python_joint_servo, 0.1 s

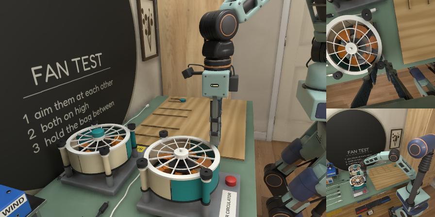R joints -57 39 -9 83 7 59 45, 388 437 157, 0 0 -100, 2 -100 0, 25. Torso joints 355. Base. Camera 324 972 442, 35 -87 -36, -94 -35 -6
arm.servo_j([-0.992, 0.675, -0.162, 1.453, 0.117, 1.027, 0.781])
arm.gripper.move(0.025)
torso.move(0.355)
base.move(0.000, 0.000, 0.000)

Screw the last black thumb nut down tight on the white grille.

arm.servo_j([-1.060, 0.687, -0.267, 1.448, 0.197, 1.036, 1.208])
arm.gripper.move(0.000)
